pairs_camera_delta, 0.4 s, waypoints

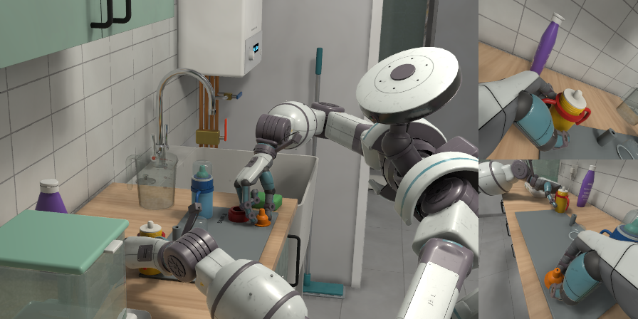R 57 150 1844, 20 98 -1, -82 16 -55, 13, tips 22 35 153, 23 82 155, 9 54 83. L -200 217 1548, 3 25 97, 100 2 -4, 52, tips 22 -21 153, 30 -93 154, 6 -94 154. Base. Camera 712, 2 -96 -29

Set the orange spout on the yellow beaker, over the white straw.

R: position x=-14 y=-31 z=-29 rotation rx=-0.1 ry=+2.9 rz=+1.0 grip=-13 thumb thumb_x=+1 thumb_y=+7 thumb_z=-2 index index_x=+1 index_y=-9 index_z=-2 middle middle_x=+0 middle_y=+0 middle_z=-4 | L: position x=+0 y=+2 z=+1 rotation rx=-0.1 ry=+0.0 rz=+0.0 grip=-15 thumb thumb_x=-1 thumb_y=-9 thumb_z=-1 index index_x=+0 index_y=+6 index_z=-1 middle middle_x=+0 middle_y=+4 middle_z=-1
